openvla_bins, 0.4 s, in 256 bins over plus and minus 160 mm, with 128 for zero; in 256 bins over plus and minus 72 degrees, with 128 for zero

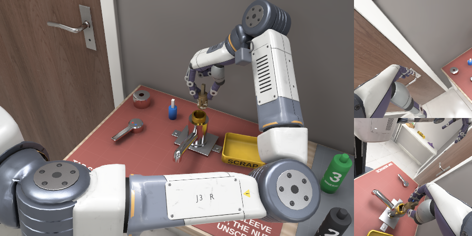R 64 -59 763, -3 74 67, -93 -26 25, 16, tips 15 32 124, 24 63 126, 6 63 125, -10 43 56, -22 42 51. L -317 -312 738, -3 74 67, -45 59 -67, 96, tips 15 12 123, 21 -106 124, 4 -106 125, -13 -107 122, -28 -104 102. Camera 1487, 3 -74 -67

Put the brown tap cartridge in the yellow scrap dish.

159 136 121 127 148 146 0 129 127 129 128 130 128 128 129 128 128 128 128 128 128 128 128 128 128 128 128 128 255 128 128 128 128 128 128 128 128 128 128 128 128 128 128 128
